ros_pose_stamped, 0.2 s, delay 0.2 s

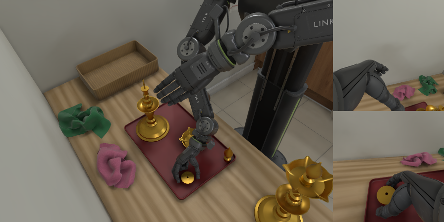R 563 107 861, 30 56 -77, 87 -50 -3, 58, tips 13 4 105, 20 75 106, 5 75 105, -8 34 56, -18 33 50. L 572 81 1320, 5 -64 -77, -100 -9 1, 81, tips 13 10 103, 18 -89 104, 3 -90 105, -11 -90 102, -24 -88 86. Base. Camera 815 431 1696, -34 -57 -75, -80 59 -8
right_pose: {position: {x: 0.5629, y: 0.1074, z: 0.8612}, orientation: {x: -0.818, y: -0.466, z: -0.285, w: 0.181}}
right_gripper: {position: 0.0585}
right_thumb: {thumb_x: 0.0126, thumb_y: 0.0038, thumb_z: 0.1047}
right_index: {index_x: 0.0199, index_y: 0.0749, index_z: 0.1057}
right_middle: {middle_x: 0.0055, middle_y: 0.0749, middle_z: 0.1053}
right_ring: {ring_x: -0.0082, ring_y: 0.0336, ring_z: 0.0558}
right_little: {little_x: -0.0182, little_y: 0.0328, little_z: 0.0503}
left_pose: {position: {x: 0.5725, y: 0.0811, z: 1.3197}, orientation: {x: 0.694, y: -0.635, z: 0.249, w: 0.232}}
left_gripper: {position: 0.0806}
left_thumb: {thumb_x: 0.0127, thumb_y: 0.0103, thumb_z: 0.1033}
left_index: {index_x: 0.0177, index_y: -0.0890, index_z: 0.1043}
left_middle: {middle_x: 0.0033, middle_y: -0.0895, middle_z: 0.1053}
left_ring: {ring_x: -0.0105, ring_y: -0.0901, ring_z: 0.1021}
left_little: {little_x: -0.0236, little_y: -0.0879, little_z: 0.0857}
base: {forward: 0.0000, left: 0.0000, turn_left: 0.000}

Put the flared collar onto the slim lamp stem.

right_pose: {position: {x: 0.5633, y: 0.1063, z: 0.8612}, orientation: {x: -0.818, y: -0.466, z: -0.285, w: 0.181}}
right_gripper: {position: 0.0536}
right_thumb: {thumb_x: 0.0126, thumb_y: 0.0078, thumb_z: 0.1047}
right_index: {index_x: 0.0199, index_y: 0.0719, index_z: 0.1057}
right_middle: {middle_x: 0.0055, middle_y: 0.0702, middle_z: 0.1053}
right_ring: {ring_x: -0.0082, ring_y: 0.0340, ring_z: 0.0557}
right_little: {little_x: -0.0179, little_y: 0.0325, little_z: 0.0504}
left_pose: {position: {x: 0.5725, y: 0.0809, z: 1.3198}, orientation: {x: 0.694, y: -0.635, z: 0.249, w: 0.232}}
left_thumb: {thumb_x: 0.0126, thumb_y: 0.0103, thumb_z: 0.1033}
base: {forward: -0.0001, left: 0.0000, turn_left: 0.000}
